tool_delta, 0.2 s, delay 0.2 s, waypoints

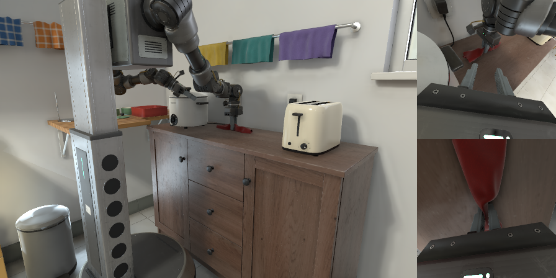R 142 260 1409, 0 100 0, 71 0 70, 10. L -83 90 1415, 84 54 -5, -6 0 -100, 40. Base. Camera 1080, 0 23 97, 100 1 0

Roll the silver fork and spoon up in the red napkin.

R500496486501499500495 L500500501 B500500500
